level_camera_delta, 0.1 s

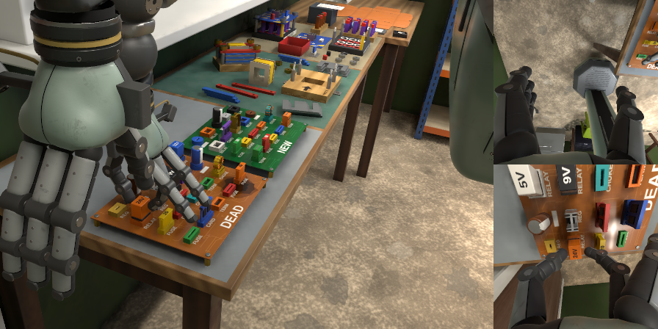R -134 425 598, 4 100 -2, 92 -4 -39, 26, tips 0 -22 145, 23 103 129, 0 21 146, -23 103 129. L -111 255 326, 0 100 0, 36 0 93, 126, tips 0 76 145, 23 -74 147, 0 -74 147, -23 -74 147. Base. Camera 471, 4 51 86, 100 -8 0

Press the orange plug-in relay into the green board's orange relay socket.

R500503499500500500501t500500500i500500500m500501500r500500500 L500500500 B500500500
